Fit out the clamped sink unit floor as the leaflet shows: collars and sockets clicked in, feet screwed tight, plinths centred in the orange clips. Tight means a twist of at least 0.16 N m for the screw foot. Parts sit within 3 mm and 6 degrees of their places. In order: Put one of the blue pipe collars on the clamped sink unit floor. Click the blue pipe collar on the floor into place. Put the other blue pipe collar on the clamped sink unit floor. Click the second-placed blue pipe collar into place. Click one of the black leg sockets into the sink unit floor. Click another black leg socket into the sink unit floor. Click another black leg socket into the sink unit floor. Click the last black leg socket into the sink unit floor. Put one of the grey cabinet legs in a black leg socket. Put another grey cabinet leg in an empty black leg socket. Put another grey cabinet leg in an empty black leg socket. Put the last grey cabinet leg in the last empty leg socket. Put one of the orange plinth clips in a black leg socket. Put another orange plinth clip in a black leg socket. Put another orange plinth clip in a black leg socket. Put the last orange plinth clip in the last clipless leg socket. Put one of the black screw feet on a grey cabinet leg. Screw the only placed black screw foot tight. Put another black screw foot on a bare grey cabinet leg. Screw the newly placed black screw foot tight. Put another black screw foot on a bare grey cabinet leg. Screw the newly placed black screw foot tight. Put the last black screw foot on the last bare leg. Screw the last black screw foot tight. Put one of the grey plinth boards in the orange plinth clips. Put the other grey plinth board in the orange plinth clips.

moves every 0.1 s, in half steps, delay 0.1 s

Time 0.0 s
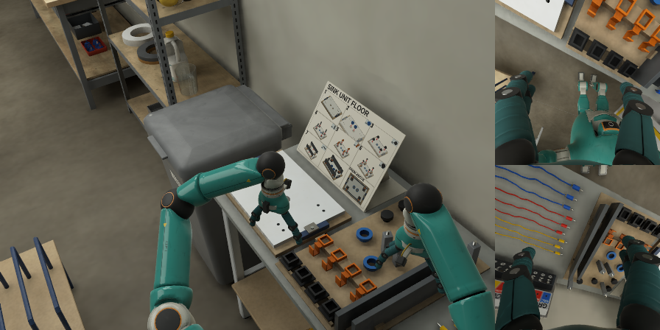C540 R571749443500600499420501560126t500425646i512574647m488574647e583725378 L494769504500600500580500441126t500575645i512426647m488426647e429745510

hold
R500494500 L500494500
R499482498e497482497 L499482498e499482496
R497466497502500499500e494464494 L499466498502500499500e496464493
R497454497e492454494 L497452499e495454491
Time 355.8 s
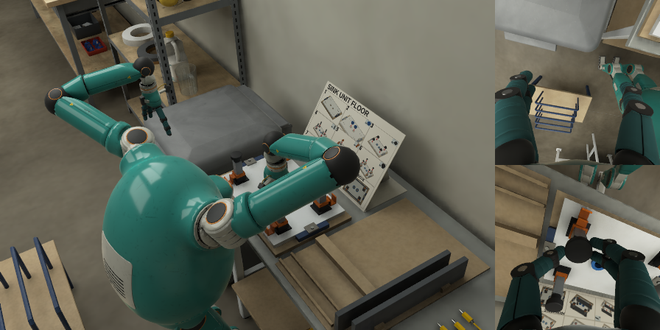C540 R498787549500600500421500562035t500474645i512526647m488526646e536703490 L391770648500600500563500423126t500575645i512426647m488426647e324719616

R500500500t500496500i500504500m500504500
hold
Rt500497500
hold
Ri500501500
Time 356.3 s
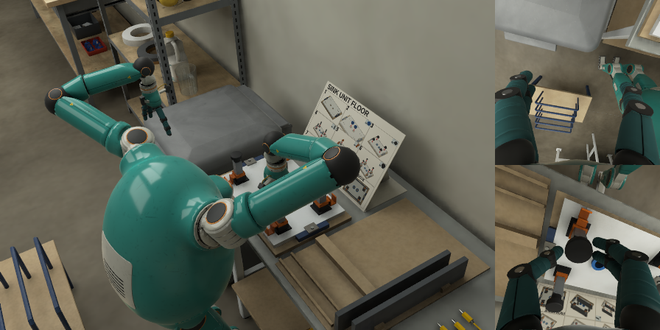C540 R498787549500600500421500561045t500469645i512531647m488531646e536703490 L391770648500600500563500423126t500575645i512426647m488426647e324719616

Rt500499500
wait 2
R500500500500450500500e500502500
R501500502499402498500
R501500502499384498500
R500502500500382500500
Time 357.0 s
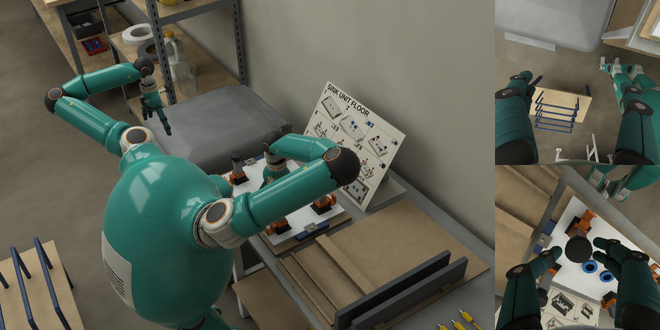C540 R498786549500600500405500530046t500468645i512531647m488531646e536704490 L391770648500600500563500422126t500575645i512426647m488426647e324719616

R501500502500380500500e508512498
R501500502500380500500
R498500501499382498500
R498500501501382497500
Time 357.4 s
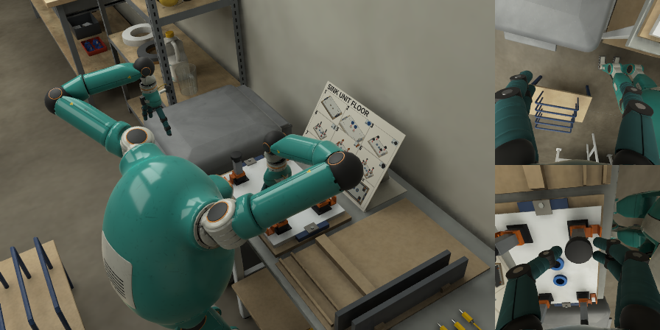C540 R498787550500600500417500444046t500468645i512531647m488531646e538708490 L391770648500600500563500423126t500575645i512426647m488426647e324719616

R498500501500380500500e506514500
R500500500500380500500
R498500501500382500500
R498500501499382498500e507514502
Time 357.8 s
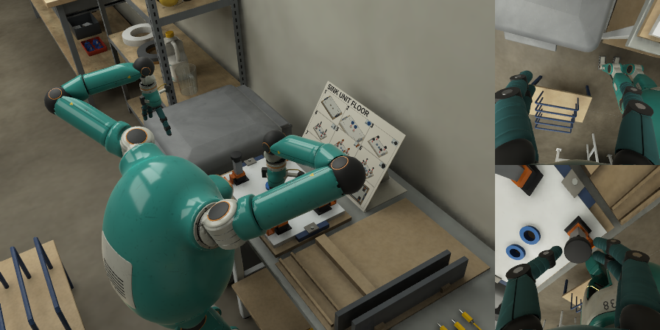C540 R498787550500600500502500400046t500468645i512531647m488531646e540713490 L391770648500600500563500423126t500575645i512426647m488426647e324719616

R498500501501382497500
R499500498500380500500e504512499
R499500498500380500500
R500500500500382500500
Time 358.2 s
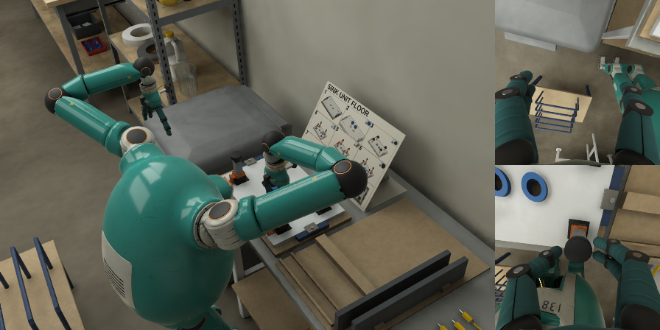C540 R498787550500600500572500430046t500468645i512531647m488531646e541715490 L391770648500600500563500423126t500575645i512426647m488426647e324719616

R499502498500382500500e504514501
R499500498500382500500
R499498498501380497500
R499500498501380497500e504514499
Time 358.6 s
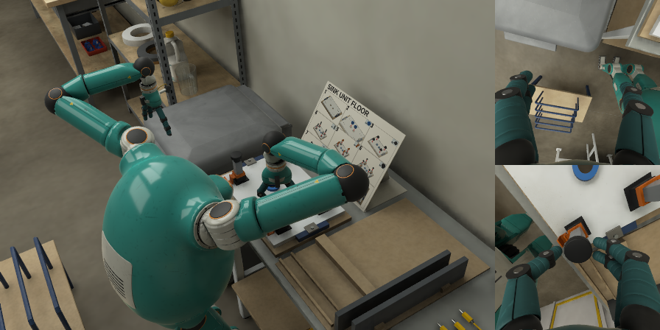C540 R498787549500600500599500512046t500468645i512531647m488531646e542718490 L391770648499600500563500423126t500575645i512426647m488426647e324719616

R500502500500382500500
R502500499500382500500
R502502499499380498500e504512501
R502500499499380498500
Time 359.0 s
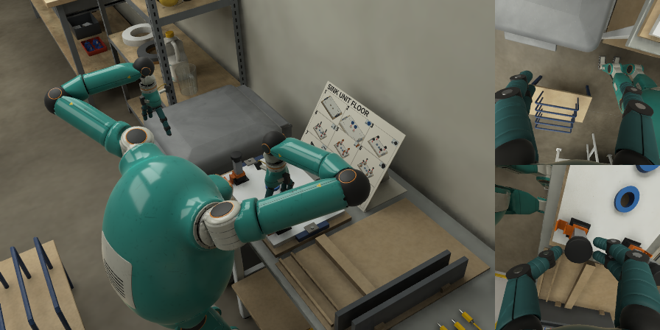C540 R498787549500600500553500585046t500468645i512531647m488531646e543722490 L391770648500600500563500423126t500575645i512426647m488426647e324719616

R500500500499380498500
R502500499500390500500t500504500i500496500m500496500e502512499
R500500500500432500500t500509500i500495500m500495500
R500500500500476500500t500504500i500495500
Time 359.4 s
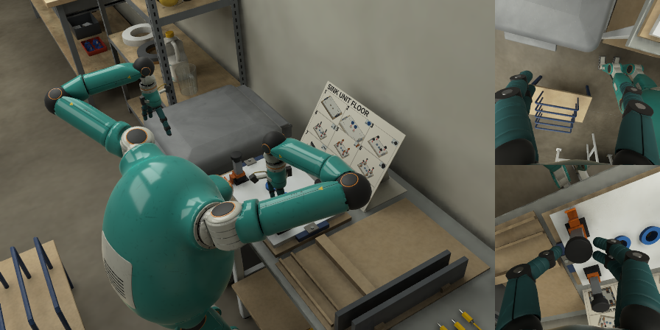C540 R498787549500600500464500593042t500470645i512530647m488529646e544724490 L391770648500600500563500423126t500575645i512426647m488426647e324719616

R500500500t500504500i500495500m500495500
Rt500499500i500499500m500501500
R500500500500500500500t500510497i500493498m500494498
Rt500520493i500486496m500486496
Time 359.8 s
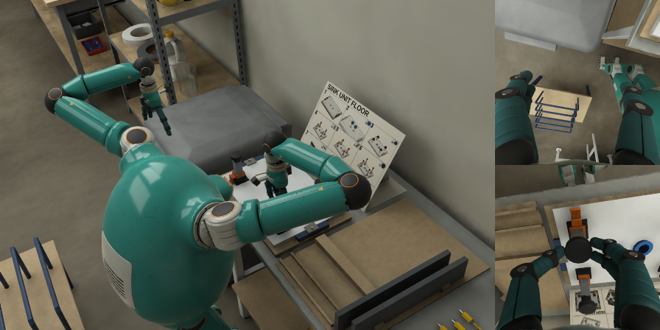C540 R498787549500600500459500591036t500473645i512526647m488527647e544725490 L391770648500600500563500423126t500575645i512426647m488426647e324719616

Rt500527489i500480493m500480494
R500500500500508500500
R500500500500546500500i500479493m500479494
R500500500500588500500
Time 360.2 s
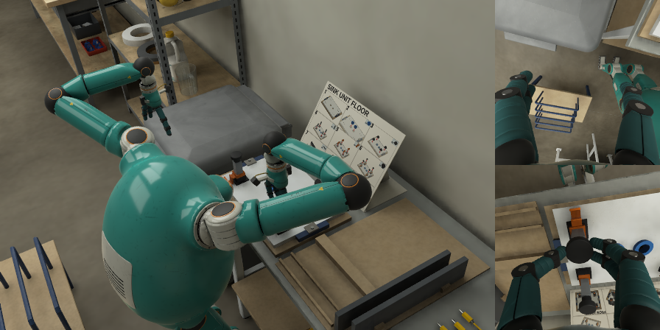C540 R498787549500600500465500594032t500476644i512525646m488526646e544724490 L391770648500600500563500423126t500575645i512426647m488426647e324719616

R498500501500608500500e496484501
R498500501501612502500
R500500500501612502500
R500500500499612503500e494484502
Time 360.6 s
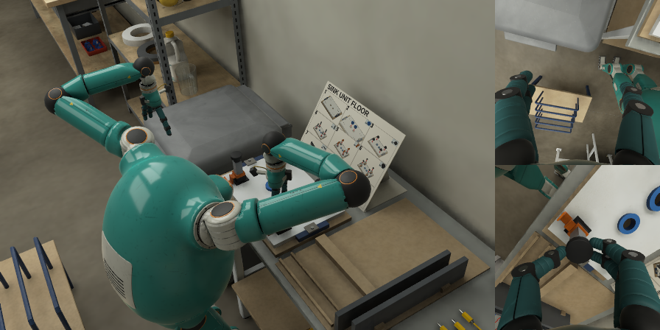C540 R498787549500600501542499591032t500476644i512525646m488526646e543722490 L391770648500600500563500423126t500575645i512426647m488426647e324719616

R499500503498612501500t500524491i500481494m500480494
R501500502500612500500
R500500500501612502500e495486497
R500500500501612502500
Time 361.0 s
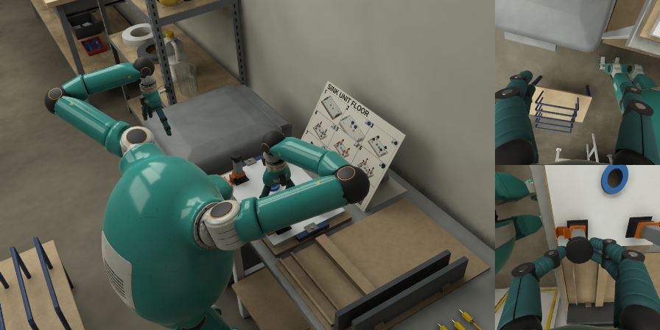C540 R498787549500600500596500529032t500476645i512525646m488526646e542718490 L391770648500600500563500423126t500575645i512426647m488426647e324719616

R501500502500612500500
R501500502500612500500t500523491m500481494e494484502
R501500502500612500500
R502500499500612500500t500522491i500482494
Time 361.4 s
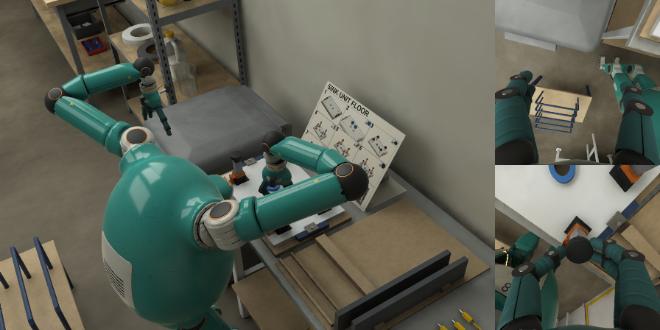C540 R498787550500600500591500458032t500476645i512525646m488526646e541716490 L391770648500600500563500423126t500575645i512426647m488426647e324719616

R502500499501612502500e493484498
R502500499501612502500m500482494
R502500499500612500500
R500500500500612500500
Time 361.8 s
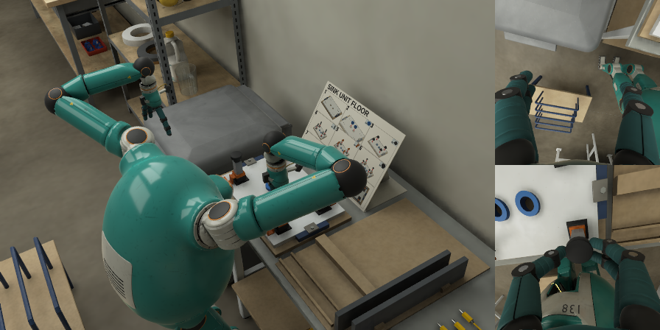C540 R498787550500600500529500404032t500476645i512525646m488526646e540713490 L391770648500600500563500423126t500575645i512426647m488426647e324719616

R500500500500610500500e492482502
R502500499500612500500
R502500499501612502500
R500500500501604502500e493484498
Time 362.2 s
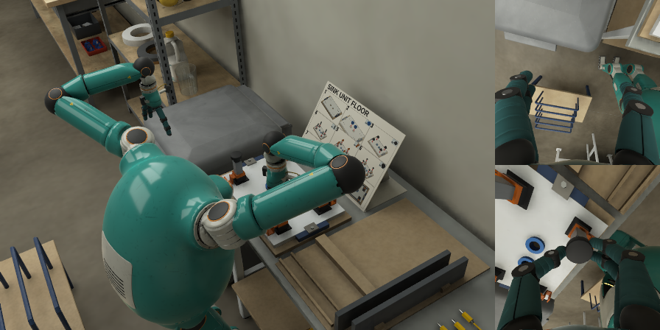C540 R498787549500600500449500414032t500476645i512525646m488526646e539710490 L391770648500600500563500423126t500575645i512426647m488426647e324719616

R500500500500566500500
hold
hold
R502500499500500500500
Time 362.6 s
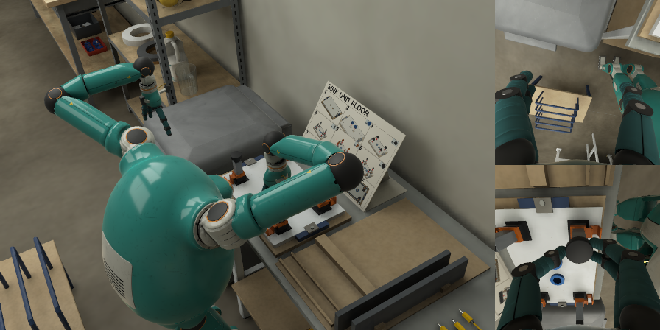C540 R498787549500600500414500449032t500476645i512525646m488526646e538708490 L391770648500600500563500423126t500575645i512426647m488426647e324719616

R500500500500504500500
R500500500500524500500
R500500500500540500500
R500500500500530500500
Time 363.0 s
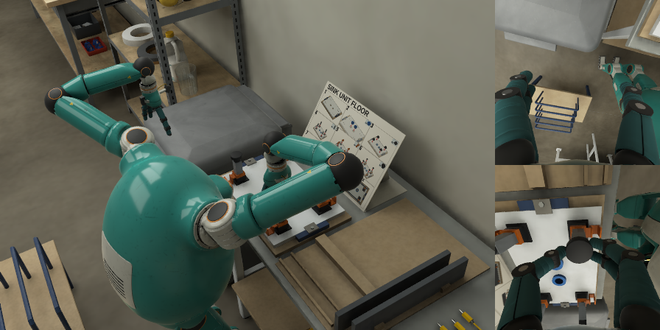C540 R498787549500600500410500456032t500476645i512525646m488526646e538707490 L391770648500600500563500423126t500575645i512426647m488426647e324719616

R500500500500512500500
hold
hold
R500500500500516500500
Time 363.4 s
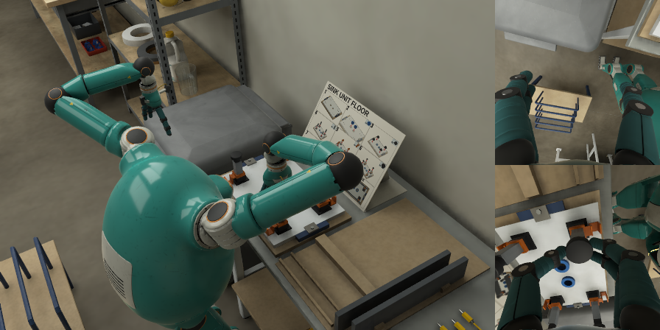C540 R498787549500600500405500468032t500476645i512525646m488526646e538707490 L391770648500600500563500423126t500575645i512426647m488426647e324719616

R500500500500528500500
R500500500500522500500
hold
hold
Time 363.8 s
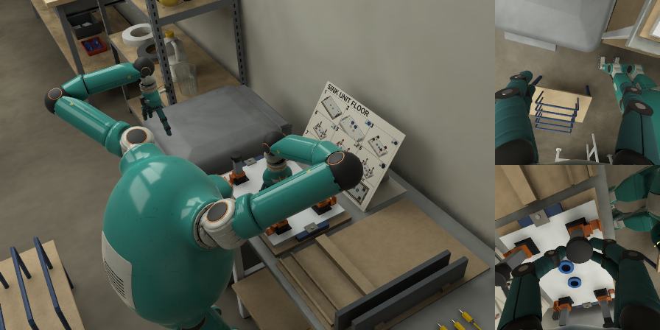C540 R498787549500600500402500481032t500476645i512525646m488526646e538707490 L391770648500600500563500423126t500575645i512426647m488426647e324719616

Rt500517494i500486496m500485496
Rt500506498i500495499m500495499
Rt500499500i500501500m500501500
Rt500498500i500502500m500502500
Rt500497500i500503500m500503500
Rt500497500i500504500m500504500
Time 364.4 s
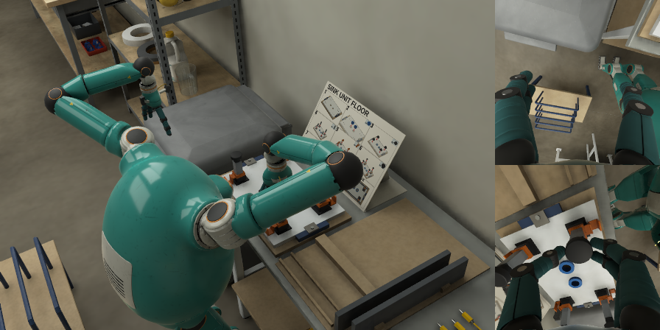C540 R498787549500600500402500481037t500473645i512527646m488528646e538707490 L391770648500600500563500423126t500575645i512426647m488426647e324719616

Rt500492500i500507500m500506500
hold
Rm500503500
Ri500501500
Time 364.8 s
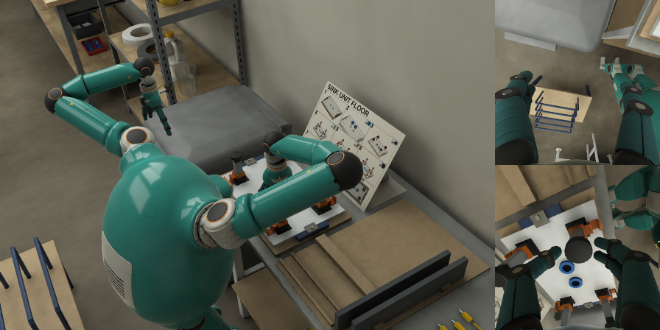C540 R498787549500600500402500481051t500465645i512534646m488533646e538707490 L391770648500600500563500423126t500575645i512426647m488426647e324719616

hold
hold
R500488500
R501472497
R510450491500504500500
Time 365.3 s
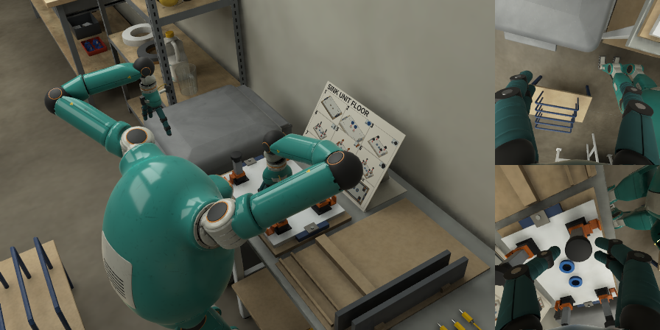C540 R498785549500600500402500481051t500465645i512534646m488534646e538706489 L391770648500600500563500423126t500575645i512426647m488426647e324719616

R523438478500510500500
R550456453500524500500e490490413
R574484429500536500500t500504500i500496500m500496500e488508388
R586502414500542500500t500511500i500488500m500488500
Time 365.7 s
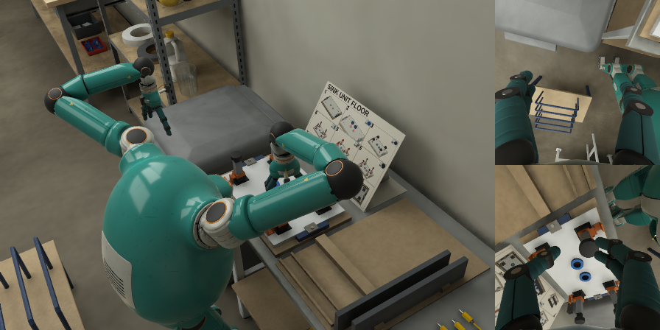C540 R506775542500600501400500494051t500465645i512534646m488534646e536703477 L391770648500600500563500423126t500575645i512426647m488426647e324719616

R590510413500544500500t500511500
R591514415498544501500t500502500i500499500m500499500
R591512415498542501500t500510497i500492498m500492498
R590512413500542500500t500502500i500499500m500499500
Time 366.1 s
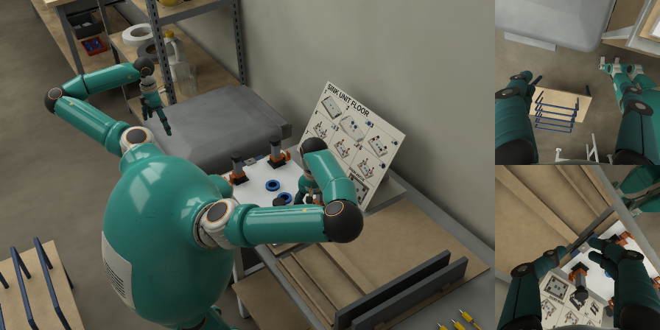C540 R526777523499600501404499527034t500474645i512525646m488525646e531710452 L391770648500600500563500423126t500575645i512426647m488426647e324719616

R590512413500544500500t500509498i500492498m500492498
R590514413500544500500t500499502i500499501m500499501
R589514416499542498500t500504499i500496499m500496499
R589512416497544499500t500512496i500490497m500490497
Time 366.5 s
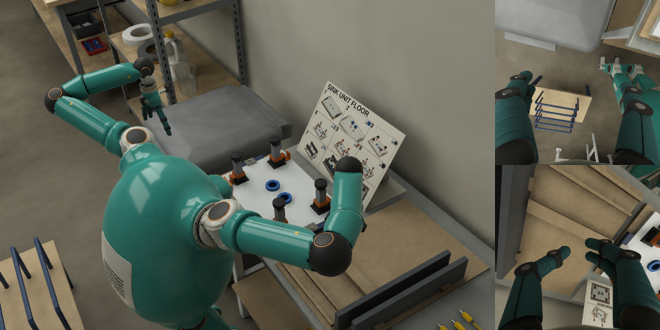C540 R546780504499600502417498556022t500480644i512520646m488519646e523717435 L391770648500600500563500423126t500575645i512426647m488426647e324719616

R589512416498544501500t500498501i500501501m500501501
R591514415500542500500
R586516419499540498500
R568532435499534498500
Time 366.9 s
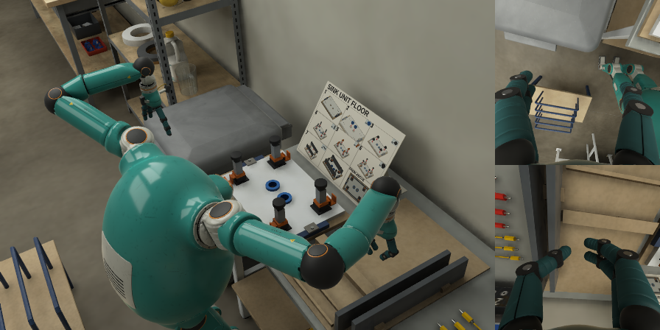C540 R565783486499600501440498580021t500480645i512519646m488519646e518719429 L391770648500600500563500423126t500575645i512426647m488426647e324719616

R547548456499524498500
R524544478
R508532493499504498500
R502516499
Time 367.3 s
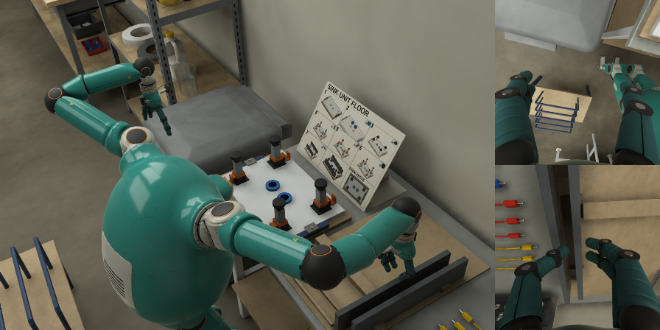C540 R574792478499600501452499588024t500479645i512520647m488520647e519720429 L391770648500600500563500423126t500575645i512426647m488426647e324719616

R501504502500500500500
hold
R498500501
hold
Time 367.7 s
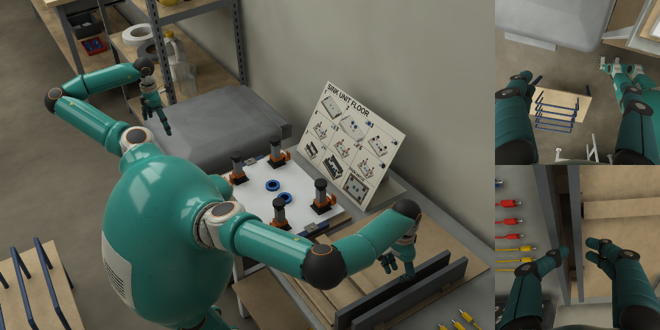C540 R574793478499600501452499588024t500479645i512520647m488520647e519720429 L391770648500600500563500423126t500575645i512426647m488426647e324719616

R500500500
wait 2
R500508500
R502518499
R502532499
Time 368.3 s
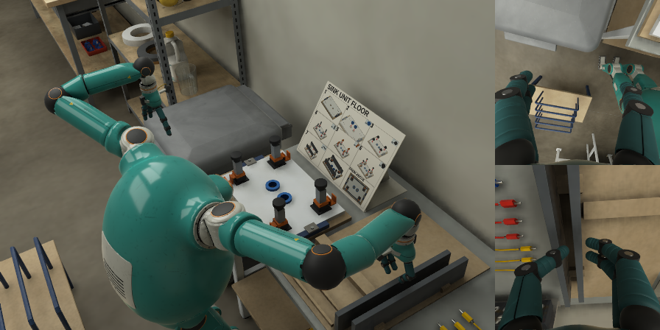C540 R574794478499600501452499588024t500479645i512520647m488520647e519720429 L391770648500600500563500423126t500575645i512426647m488426647e324719616

R502538499
R500532500
R500522500
R500512500
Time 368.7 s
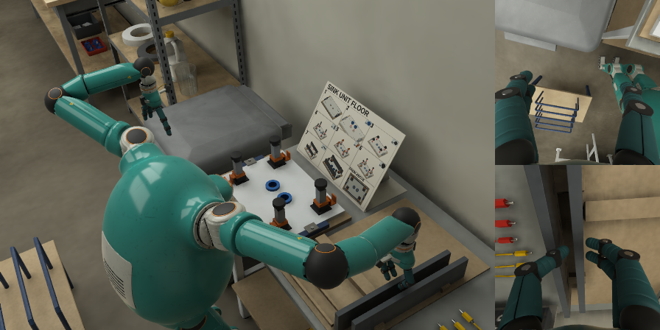C540 R574801478499600501452499588024t500479645i512520647m488520647e521721430 L391770648500600500563500423126t500575645i512426647m488426647e324719616

hold
hold
R500500500
Rt500504500i500496500m500496500
Rt500505500i500495500m500495500
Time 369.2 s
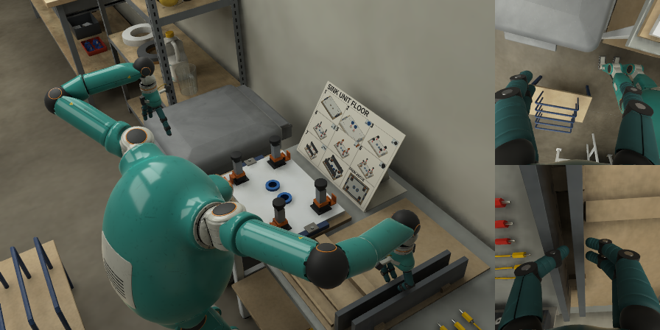C540 R574802478499600501452499588024t500479645i512520647m488520647e521721430 L391770648500600500563500423126t500575645i512426647m488426647e324719616

Rt500505500i500495500m500495500
Rt500505500i500495500m500495500
Rt500505500i500495500m500495500
Rt500501500i500499500m500499500
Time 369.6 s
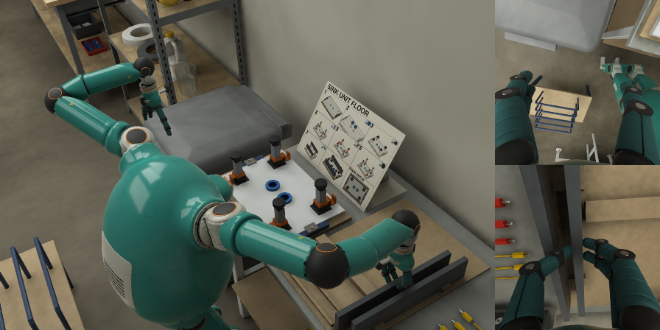C540 R574802478499600501452499588013t500484646i512515647m488515647e521721430 L391770648500600500563500423126t500575645i512426647m488426647e324719616

Rt500509496i500492497m500492497
Rt500519490i500485493m500485493
Rt500524487i500481491m500480491
Rt500524487i500481491
Rt500524487i500480491m500480491
hold
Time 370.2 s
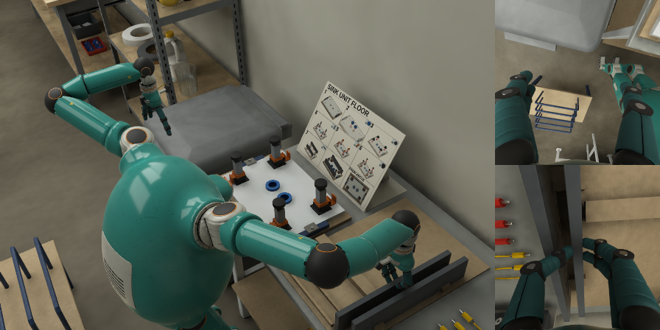C540 R574802478499600501452499588010t500486645i512513646m488513646e521721430 L391770648500600500563500423126t500575645i512426647m488426647e324719616

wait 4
R501498502
hold
hold
hold
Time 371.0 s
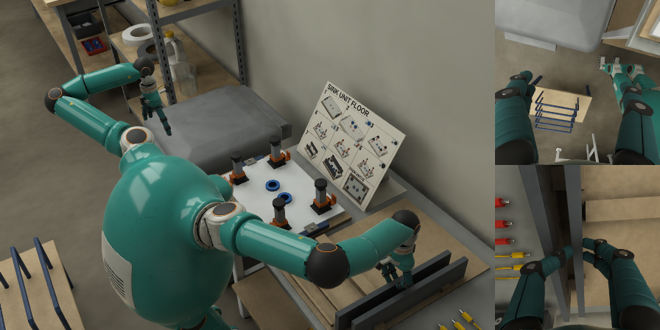C540 R574802478499600501452499588010t500486645i512513646m488513646e521721430 L391770648500600500563500423126t500575645i512426647m488426647e324719616

R500484500
R500468500
R497442503500498500500
R493418513500494500500
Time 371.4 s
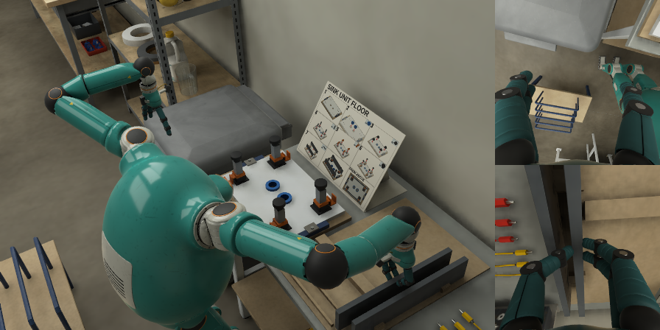C540 R574798478499600501452499588010t500486645i512513646m488513646e520721430 L391770648500600500563500423126t500575645i512426647m488426647e324719616

R485406538500480500500
R476408564500466500500
R466428592498454501500
R459450609498446501500
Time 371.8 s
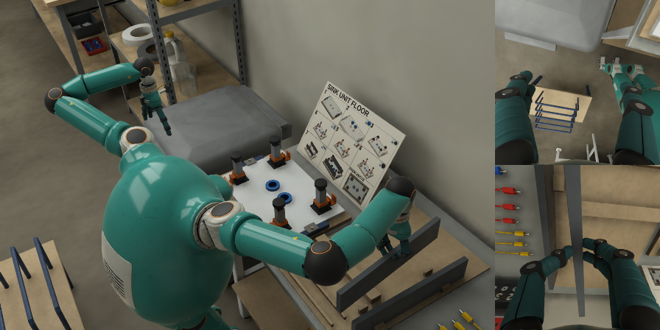C540 R569777491499600501433499574010t500486645i512513646m488513646e522718433 L391770648500600500563500423126t500575645i512426647m488426647e324719616

R457462616498442501500
R457464616500442500500e540480569
R457464616501442502500e540476575
R455464617501442502500e538478582
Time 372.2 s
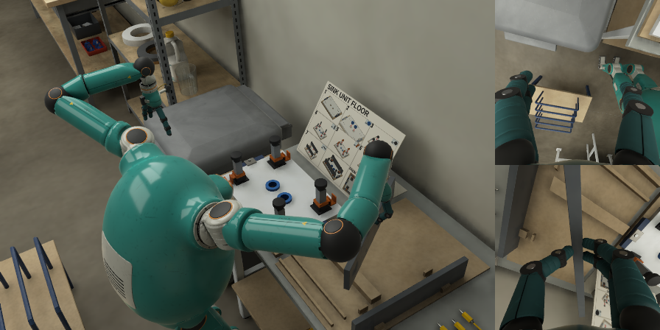C540 R561771513499600500410499544010t500486645i512513646m488513646e529716443 L391770648499600500563500422126t500575645i512426647m488426647e324719616

R454468615501442502500e534480590
R456466614500442500500
R457464616500442500500
R457466616501442502500
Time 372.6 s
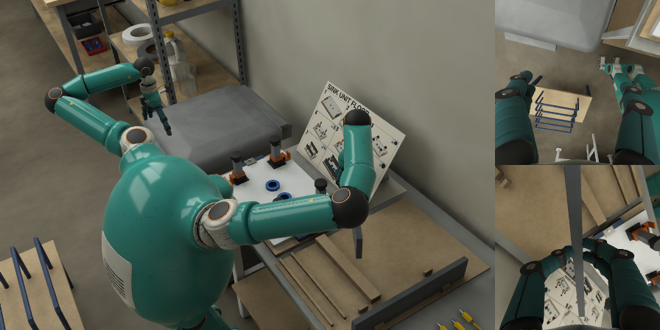C540 R551764538498600499400498501010t500486644i512513646m488513646e536711463 L391770648500600500563500423126t500575645i512426647m488426647e324719616

R456468614501444502500
R455468617502448499500
R455474617502458499500e489484614
R455480617500470500500e479486615
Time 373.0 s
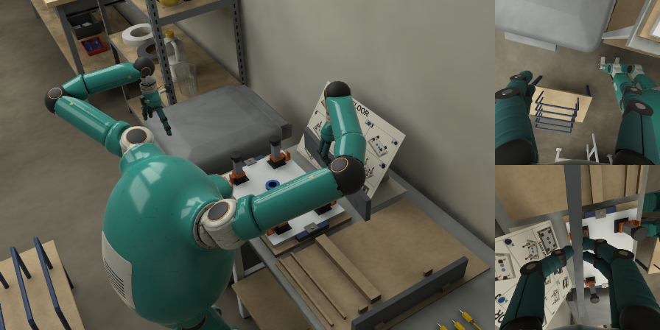C540 R541757563498600498408497461010t500486644i512513646m488513646e539709487 L391770648499600500563501423126t500575645i512426647m488426647e324719616

R455490619500484500500e472494618
R455496619
R457508616502500499500
R457524610
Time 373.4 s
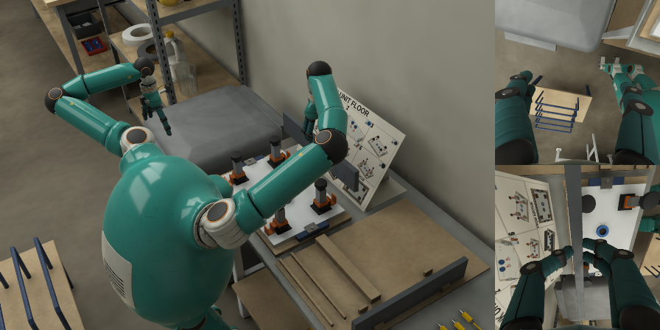C540 R530756592497600498413497452010t500486644i512513646m488513646e530708520 L391770648499600500563500423126t500575645i512426647m488426647e324719616

R468560585
R481594554
R495602525
R502590506
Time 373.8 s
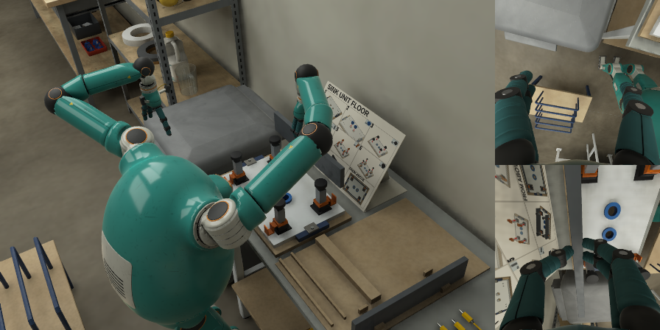C540 R525771606498600498413497452010t500486644i512513646m488513646e525715532 L391770648499600500563500422126t500575645i512426647m488426647e324719616

R501562497
R499538498
R500518500
R500510500
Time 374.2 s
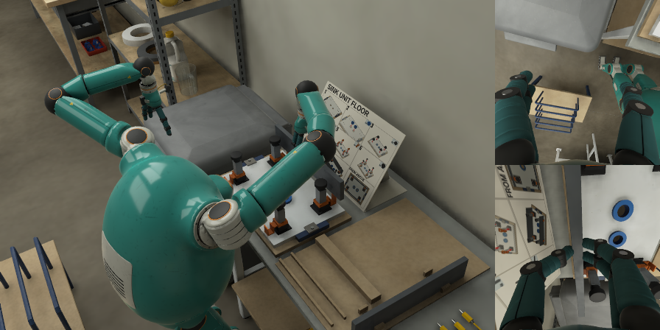C540 R525783606498600498412497452010t500486644i512513646m488513646e528722532 L391770648500600500563500423126t500575645i512426647m488426647e324719616

hold
R499500498
hold
hold
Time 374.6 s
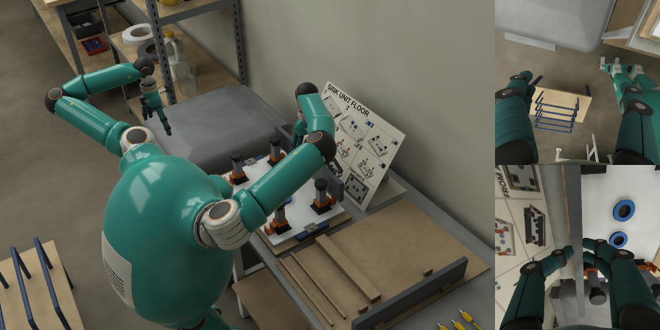C540 R525784606498600498412497452010t500486644i512513646m488513646e528722532 L391770648500600500563500423126t500575645i512426647m488426647e324719616

R502498499
hold
hold
hold
R500506500501500502500
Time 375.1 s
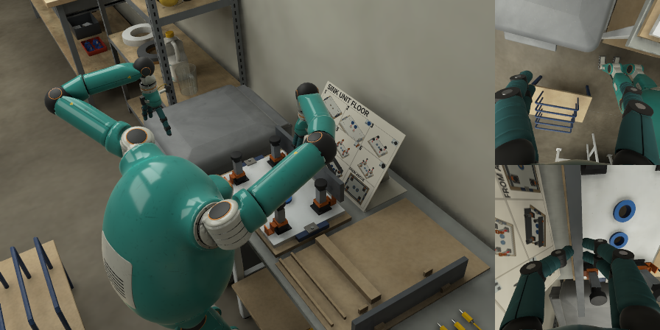C540 R525784605498600498412497452010t500486644i512513646m488513646e528722532 L391770648500600500563500423126t500575645i512426647m488426647e324719616

R502514499499500504500
R502516499t500523488m500479490
R500510500
R500508500
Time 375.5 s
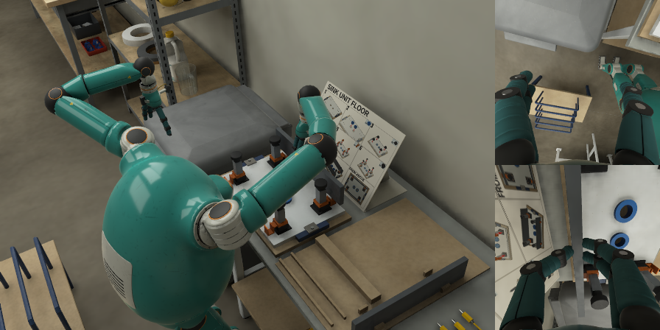C540 R526787605496600498412495452010t500486645i512513646m488513646e528724532 L391770648499600500563500423126t500575645i512426647m488426647e324719616

R499510498
hold
R500500500
hold
